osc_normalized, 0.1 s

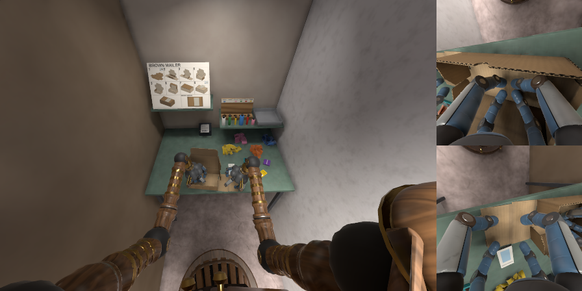R 602 -181 44, 16 32 -93, 84 45 30, 74, tips 0 -46 179, 47 -1 179, 0 48 179, -45 0 178. L 664 29 25, 3 -35 -94, -49 81 -32, 20, tips 0 19 177, 21 0 179, 0 -21 179, -20 0 179. Base. Head -8 47. Camera 112 -12 973, 67 -10 -74, -14 -99 0

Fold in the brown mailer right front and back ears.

[0.022, -0.086, 0.028, -0.069, -0.064, -0.019, 0.26, 0.000, 0.000, 0.000, 0.000, 0.000, 0.000, 0.000, 0.000, 0.000, 0.000, 0.000, 0.000, 0.000, 0.000, 0.000, 0.000, 0.000, 0.000, 0.54, 0.000, 0.000, 0.000, 0.000, 0.000, 0.000, 0.000, 0.000, 0.000, 0.000, 0.000, 0.000, 0.000, 0.000, 0.000, 0.000, 0.000]
